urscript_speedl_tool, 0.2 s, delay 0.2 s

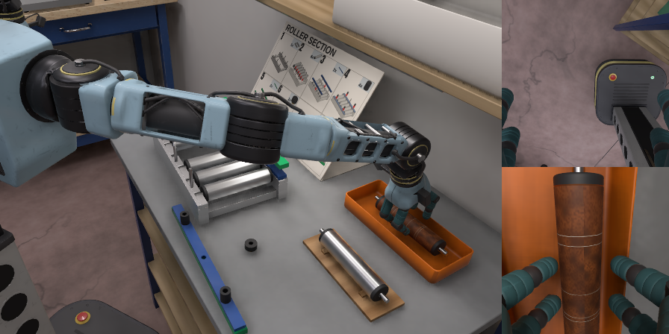R 342 638 690, 30 94 17, 82 -34 47, 41, tips 18 -29 130, 19 28 131, -19 28 131, -19 -29 130. L -599 489 1103, 0 100 0, 88 0 -48, 112, tips 19 66 131, 19 -66 131, -19 -66 131, -19 66 131. Base. Camera 1482, 0 59 81, 100 0 0

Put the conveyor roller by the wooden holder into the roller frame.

speedl(in_tool([-0.037, -0.195, -0.116, 0.22, -0.04, 0.03]), a=5) # right
rq_move(157) # right
set_thumb([0.000, 0.000, 0.000]) # right
set_index([0.000, 0.007, 0.000]) # right
set_middle([0.000, 0.007, 0.000]) # right
set_ring([0.000, 0.000, 0.000]) # right
speedl(in_tool([0.000, 0.000, 0.000, 0.00, 0.00, 0.00]), a=5) # left
rq_move(0) # left
set_thumb([0.000, 0.000, 0.000]) # left
set_index([0.000, 0.000, 0.000]) # left
set_middle([0.000, 0.000, 0.000]) # left
set_ring([0.000, 0.000, 0.000]) # left
set_base([0.000, 0.000, 0.00])
